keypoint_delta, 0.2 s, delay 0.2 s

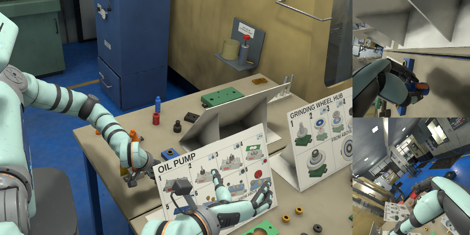R 147 461 446, 23 7 97, 97 7 -23, 81, tips 13 -10 103, 18 89 104, 3 90 105. L -12 875 845, -6 92 38, -99 0 -17, 15, tips 13 -25 104, 21 -52 105, 5 -51 105. Base. Camera 1788, 3 59 81, 100 -6 0

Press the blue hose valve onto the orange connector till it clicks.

R500500500500500500500500500 L496400531512500502483501497t502481494i498510497m500509496 B500500500
